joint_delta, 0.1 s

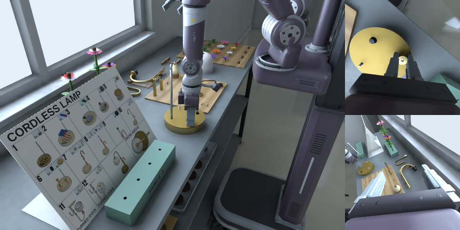R joints 16 27 56 29 -116 -77 -108, 605 -145 1123, 30 82 -49, 94 -34 -1, 94. L joints 29 31 37 112 -15 0 12, 303 323 847, -1 0 -100, -43 90 0, 22. Torso joints 753. Base. Camera -8 1106 1421, 37 -75 -55, -90 -44 0

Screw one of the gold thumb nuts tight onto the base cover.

L498494508497375501372494 B500500500
